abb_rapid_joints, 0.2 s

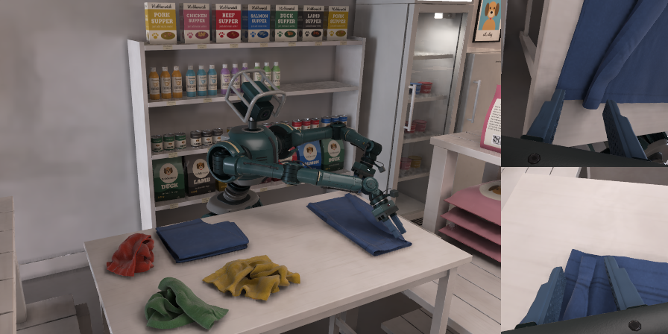R joints 91 -9 -111 23 -105 51 -133, 766 -45 944, 70 -10 -70, -6 -99 8, 45. L joints 100 61 -101 94 -60 83 -171, 444 259 946, -17 -40 -90, -34 -83 44, 44. Torso joints 345. Base. Camera 1236 -1597 1723, -57 75 -33, 79 61 1
T_ROB_R: MoveAbsJ [91.2,-9.4,-110.8,22.5,-105.1,50.7,-133.0], vmax, fine, tool0;
T_ROB_R: g_MoveTo 44.5;
T_ROB_L: MoveAbsJ [99.9,60.6,-100.9,94.4,-59.8,83.2,-171.3], vmax, fine, tool0;
T_ROB_L: g_MoveTo 44.0;
Set_torso [345.1];
Set_base [0.0,0.0,0.0];

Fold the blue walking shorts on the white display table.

T_ROB_R: MoveAbsJ [93.3,-6.7,-111.0,29.3,-105.7,50.7,-130.0], vmax, fine, tool0;
T_ROB_L: MoveAbsJ [101.4,61.0,-100.8,93.7,-61.5,84.9,-169.5], vmax, fine, tool0;
Set_base [-0.1,-0.2,0.0];
